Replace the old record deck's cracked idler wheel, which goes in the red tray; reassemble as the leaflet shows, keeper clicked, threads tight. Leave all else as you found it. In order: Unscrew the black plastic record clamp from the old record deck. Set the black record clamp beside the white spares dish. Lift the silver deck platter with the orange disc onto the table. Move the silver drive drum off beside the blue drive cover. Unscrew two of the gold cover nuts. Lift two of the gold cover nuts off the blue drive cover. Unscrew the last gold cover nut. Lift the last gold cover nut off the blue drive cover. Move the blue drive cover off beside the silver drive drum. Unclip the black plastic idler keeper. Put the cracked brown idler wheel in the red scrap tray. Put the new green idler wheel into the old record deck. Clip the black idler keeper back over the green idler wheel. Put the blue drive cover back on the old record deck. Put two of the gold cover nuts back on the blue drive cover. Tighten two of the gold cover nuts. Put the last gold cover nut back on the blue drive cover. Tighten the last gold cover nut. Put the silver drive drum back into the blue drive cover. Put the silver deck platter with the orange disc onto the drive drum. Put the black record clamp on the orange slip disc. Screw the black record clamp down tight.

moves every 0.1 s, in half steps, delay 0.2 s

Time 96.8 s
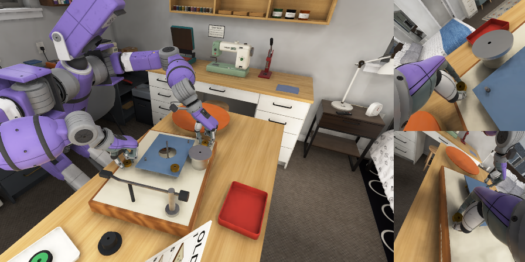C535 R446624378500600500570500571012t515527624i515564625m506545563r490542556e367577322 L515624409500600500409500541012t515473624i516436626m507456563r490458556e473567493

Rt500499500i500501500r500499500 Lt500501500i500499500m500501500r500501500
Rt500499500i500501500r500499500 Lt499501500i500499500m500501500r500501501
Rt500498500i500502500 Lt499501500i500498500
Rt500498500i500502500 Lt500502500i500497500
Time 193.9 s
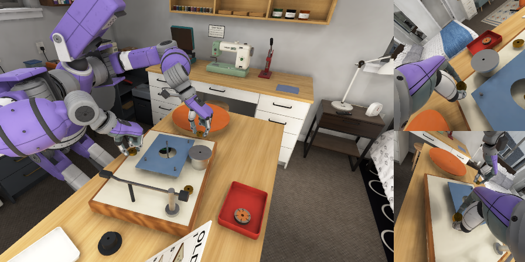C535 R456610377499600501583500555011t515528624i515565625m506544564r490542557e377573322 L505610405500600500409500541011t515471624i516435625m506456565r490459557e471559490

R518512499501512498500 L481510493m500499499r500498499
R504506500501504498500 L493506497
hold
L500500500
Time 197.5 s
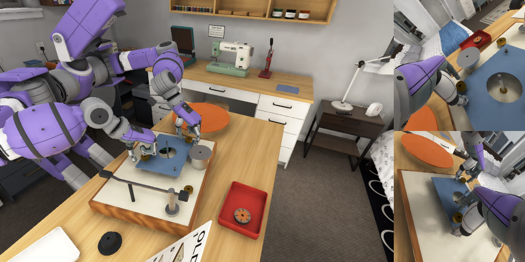C535 R461615377500600501590500543032t515514625i515579626m506544574r490540566e378574322 L498615404500600500409500541032t515486624i515421625m506457574r490459566e472560492

R488500476 L475500492e497486492
R510500474 L490500472e499494471
R522500477i499500500 L496500468
R521502470 L490500466
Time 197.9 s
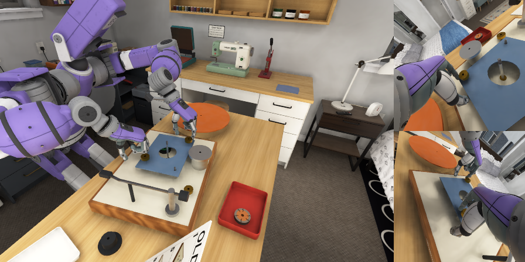C535 R455615376500600501590499543033t515514625i517580626m506544574r490540566e373575322 L494615408500600500409500541032t515486624i514420625m506457574r490459566e471559493

R506502464 L477500471i503504500
R489500463i498493499 L465500479i503507500
R472500469i499490499 L456500497i503510500
R454500479i500488500 L451500521500502500500i501514500
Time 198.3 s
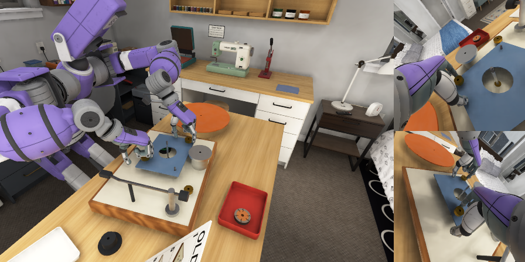C535 R459615371500600501590499543037t515514625i515587625m506544574r490540566e372575322 L492615402500600500409500541037t515486624i514412625m506457574r490459566e471559488

R451500508i501489500 L471498544i500514500
R467498545i501498500 L512498556i499506500e499494556
R495500554i501503500 L540502540i499498500
R531500536 L547502502i499495500
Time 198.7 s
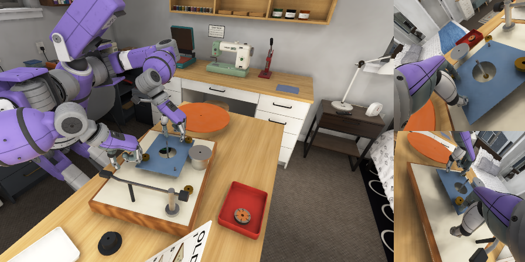C535 R450615370501600501590499543031t515514625i514575625m506544574r490540566e364576322 L485615408501600499409501542030t515486624i516426625m506457574r490459566e471558495

R543502511 L539500473i499495500
R538502492e535492499 L519500463
R528500479e517492500 L502500464
R522500468i498504501 L488500465i502499500
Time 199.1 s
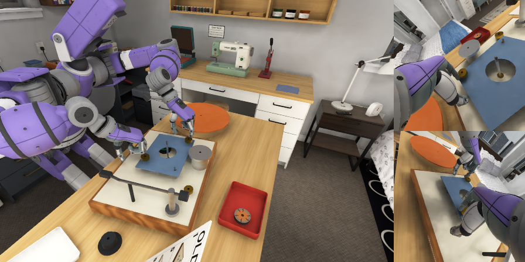C535 R455615376500600501590500543031t515514625i516576625m506544574r490540566e374575322 L494615408500600500409500541031t515486624i514422625m506457574r490459566e471559493

R508502460 L478502469
R490502459i497496500 L465500479i503506501
R470500468i498492500 L455500499i503509501
R453500479i500490500 L451498521i502513500
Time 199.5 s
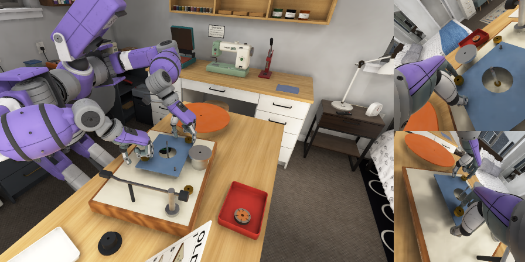C535 R459615371500600501590500543036t515514625i515587626m506544574r490540566e372575322 L492615402500600500409500541036t515486624i514413625m506457574r490459566e471559488

R449500508i502489500 L470500542i500514500e498488536
R465500544i501496499 L509498558
R495500554i501501500 L539500542i499499500
R529500535 L548502504i499496500
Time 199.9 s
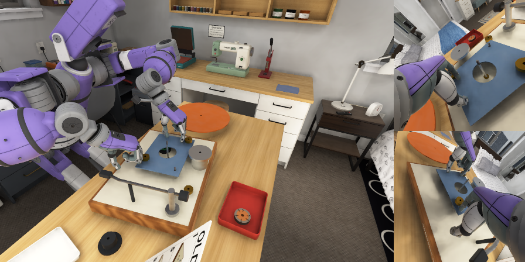C535 R450615370501600501590499543031t515514625i514577626m506544574r490540566e364576322 L485615407501600500409501542030t515486624i517425625m506457574r490459566e471558495

R544500509 L537502472i499496500
R540500492i500501500 L519500463
R530500480 L502498464i500497500
R520500467i498505500 L488500465
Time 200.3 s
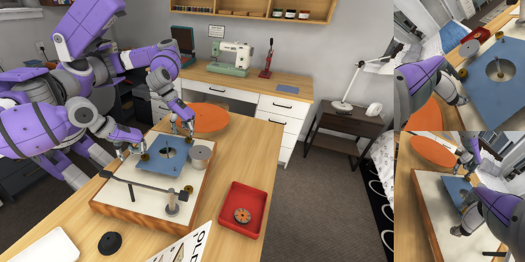C535 R455615376500600501590500543030t515514625i517576626m506544574r490540566e374575322 L494615408500600500409500541031t515486624i514423625m506457574r490459566e471559493

R506502459i497501499 L476500469i502502500
R490502461i497496499 L465500479i503506500e496488483
R471500471i498492500 L455500499i503509500
R453498479i500490500 L451500521i502512500
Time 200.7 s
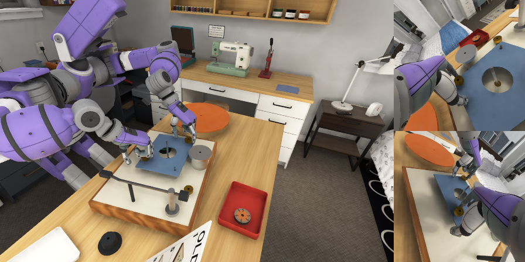C535 R459615371500600501590500543036t515514625i515587625m506544574r490540566e372575322 L492615402500600500409500541036t515486624i514412625m506457574r490459566e471559488

R450500506i502489500 L469500544i500513500
R463500543i502494500 L509498558
R495500554i501500500 L539500542i499499500
R530500538i501503501 L548502504i499496500
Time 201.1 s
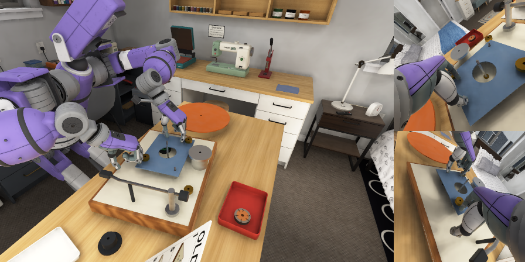C535 R450615369501600501590499543031t515514625i514577625m506544574r490540566e364576322 L485615407501600500409501542031t515486624i516424625m506457574r490459566e471558495

R543500511i500503500e555490498 L536502474i499496500
R541500490e535492499 L520500461
R528500479e516494498 L503500465
R519500469i498503500 L488500465
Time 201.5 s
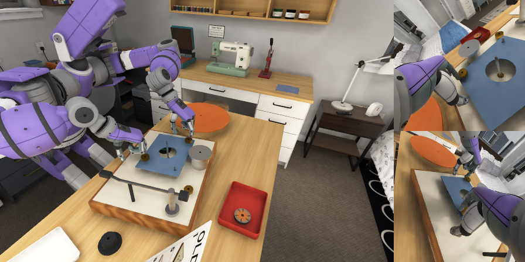C535 R455615376500600501590500543031t515514625i517577625m506544574r490540566e374574322 L494615408500600500409500541031t515486624i514422625m506457574r490459566e471559493

R505500461i497499500 L475500471
R490502461i498495500 L464500481i503506500e496488483
R472500469i499492500 L455500499i503509500
R453500479i500490500 L451500521i502513500
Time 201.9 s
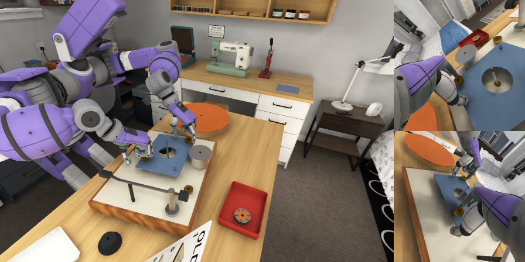C535 R459615371500600501590500543036t515514625i514587625m506544574r490540566e372575322 L492615402500600500409500541036t515486624i514412625m506457574r490459566e471559488

R448500507i501490500 L470500542i500513500
R463500543i501496500 L509498558i499505500
R496500552i501501500 L537500541i499498500
R531500536i501502500 L546502503i499496500
